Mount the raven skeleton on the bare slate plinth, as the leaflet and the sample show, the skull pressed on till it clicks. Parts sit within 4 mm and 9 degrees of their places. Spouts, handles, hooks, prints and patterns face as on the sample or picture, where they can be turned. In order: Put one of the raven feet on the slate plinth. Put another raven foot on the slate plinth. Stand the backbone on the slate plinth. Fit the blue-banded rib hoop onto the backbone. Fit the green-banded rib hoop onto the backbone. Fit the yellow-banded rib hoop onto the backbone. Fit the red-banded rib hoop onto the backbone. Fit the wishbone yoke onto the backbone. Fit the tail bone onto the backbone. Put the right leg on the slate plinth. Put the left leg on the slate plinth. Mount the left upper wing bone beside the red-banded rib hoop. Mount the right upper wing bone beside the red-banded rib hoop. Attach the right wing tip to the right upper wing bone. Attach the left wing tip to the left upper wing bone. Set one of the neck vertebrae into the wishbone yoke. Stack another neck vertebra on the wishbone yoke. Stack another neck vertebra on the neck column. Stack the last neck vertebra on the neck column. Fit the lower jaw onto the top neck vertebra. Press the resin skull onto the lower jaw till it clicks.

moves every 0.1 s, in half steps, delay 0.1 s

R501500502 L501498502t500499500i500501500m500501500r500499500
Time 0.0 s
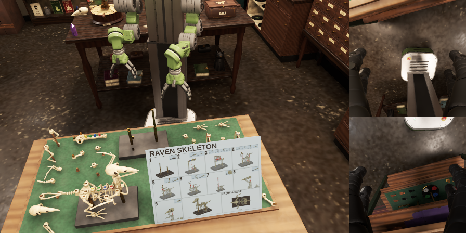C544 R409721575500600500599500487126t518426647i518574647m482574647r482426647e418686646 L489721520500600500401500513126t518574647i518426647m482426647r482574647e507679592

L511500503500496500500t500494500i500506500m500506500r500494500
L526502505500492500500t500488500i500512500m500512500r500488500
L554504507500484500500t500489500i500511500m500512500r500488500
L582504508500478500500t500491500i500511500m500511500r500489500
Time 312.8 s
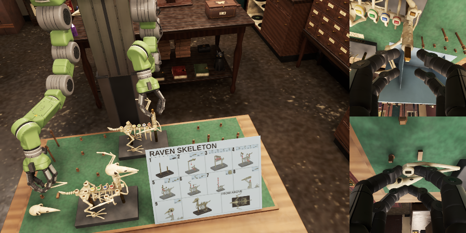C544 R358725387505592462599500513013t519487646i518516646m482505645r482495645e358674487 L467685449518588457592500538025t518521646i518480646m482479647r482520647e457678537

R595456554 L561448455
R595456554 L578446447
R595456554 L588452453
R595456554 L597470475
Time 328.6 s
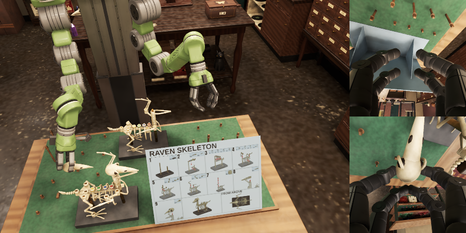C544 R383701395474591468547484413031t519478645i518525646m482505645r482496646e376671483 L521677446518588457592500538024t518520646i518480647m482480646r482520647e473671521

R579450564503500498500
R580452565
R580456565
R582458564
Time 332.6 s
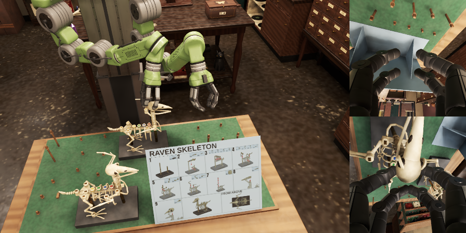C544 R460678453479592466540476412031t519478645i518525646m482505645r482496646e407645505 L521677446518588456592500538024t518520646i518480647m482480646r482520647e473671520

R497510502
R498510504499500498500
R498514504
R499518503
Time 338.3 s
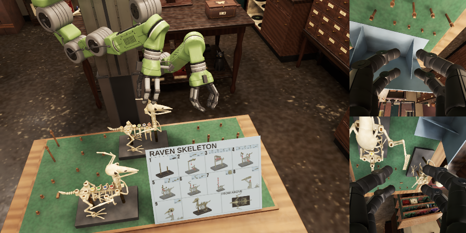C544 R463655436479592466540476411046t519469646i518531647m482531647r482469647e414625495 L521677446518588457592500538024t518520646i518480647m482480646r482520647e473671521

hold
hold
hold
hold
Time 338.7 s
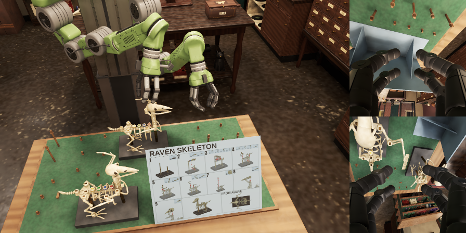C544 R463654435480592465540475412046t519469646i518531647m482531647r482469647e414625494 L521677446518588456592500538024t518520646i518480647m482480646r482520647e473671521

hold
R495500503
hold
hold
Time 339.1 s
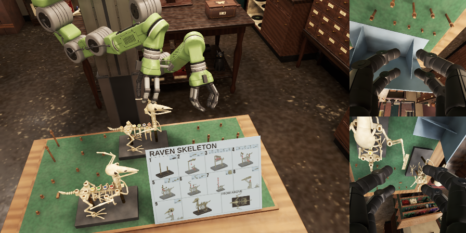C544 R463654435480592465540475412046t519469646i518531647m482531647r482469647e414625494 L521677446518588456592500538024t518520646i518480647m482480646r482520647e473671520

hold
hold
hold
hold
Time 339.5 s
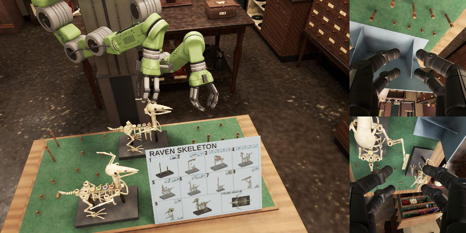C544 R462654435480592465540475412046t519469646i518531647m482531647r482469647e414625494 L521677446518588456592500538024t518520646i518480647m482480646r482520647e473671521

hold
hold
R497498502
hold
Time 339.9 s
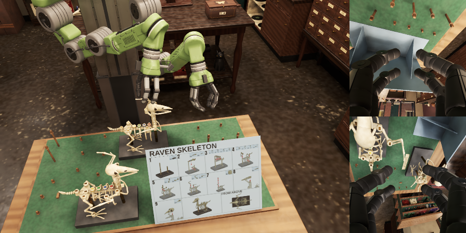C544 R462654435480592465540475412046t519469646i518531647m482531647r482469647e414625494 L521677446518588456592500538024t518520646i518480647m482480646r482520647e473671520

done
